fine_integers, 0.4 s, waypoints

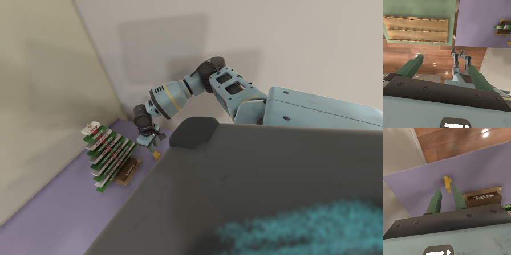R 464 -328 91, 0 0 -100, -17 98 0, 28. L 372 344 609, 0 0 -100, 0 -100 0, 110. Base. Head -63 45. Camera 117 -72 620, 32 -63 -71, -89 -46 0
46444,-32761,9123,2730,-31283,12,2769,37184,34391,60865,31402,27,37,11000,0,0,0,-10947,7830

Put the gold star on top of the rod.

46531,-32755,8760,2741,-31297,12,2769,37142,34378,60914,31399,25,55,11000,4,-1,1,-10890,7856
